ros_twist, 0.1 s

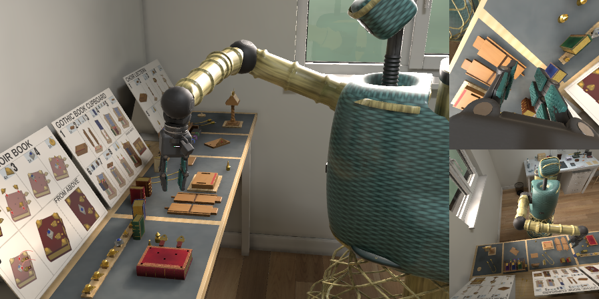R 567 325 107, 10 4 -99, 76 64 10, 36. Base. Camera -57 1329 658, 39 -85 -36, -91 -42 -1

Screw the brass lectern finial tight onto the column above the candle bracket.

twist: {linear: {x: -0.047, y: 0.228, z: -0.027}, angular: {x: -0.16, y: 0.15, z: 0.94}}
gripper: {position: 0.036}
cmd_vel: {linear: {x: 0.000, y: 0.000}, angular: {z: 0.00}}
